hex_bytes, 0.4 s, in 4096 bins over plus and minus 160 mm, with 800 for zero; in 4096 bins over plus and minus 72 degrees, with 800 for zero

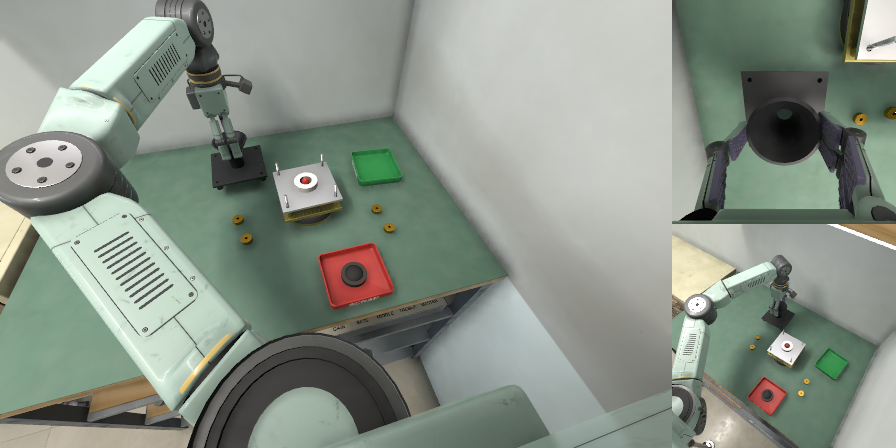R -262 402 572, 0 100 0, 31 0 -95, 81. Base. Head -15 52. Camera 519, 0 79 62, 100 0 0

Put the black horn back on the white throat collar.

9059123EA800800800622800800800800800
